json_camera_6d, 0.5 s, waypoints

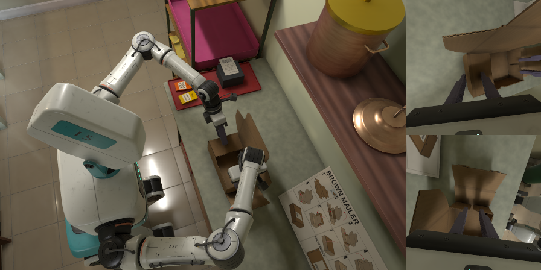R 152 188 1182, -2 45 89, -94 29 -17, 35. L 82 12 1270, 24 67 70, 30 64 -71, 44. Base. Camera 1215, 2 -45 -89
{"right": {"position": [0.152, 0.188, 1.182], "rotation": [0.342, 0.841, -0.420, -0.939, 0.295, -0.175], "gripper": 0.035}, "left": {"position": [0.082, 0.012, 1.270], "rotation": [0.922, -0.385, 0.050, 0.304, 0.637, -0.709], "gripper": 0.044}, "base": [0.000, 0.000, 0.000]}

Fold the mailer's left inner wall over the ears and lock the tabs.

{"right": {"position": [0.149, 0.198, 1.197], "rotation": [0.341, 0.841, -0.419, -0.939, 0.292, -0.179], "gripper": 0.039}, "left": {"position": [0.082, 0.023, 1.282], "rotation": [0.924, -0.376, 0.065, 0.299, 0.609, -0.735], "gripper": 0.044}, "base": [0.000, 0.000, 0.000]}
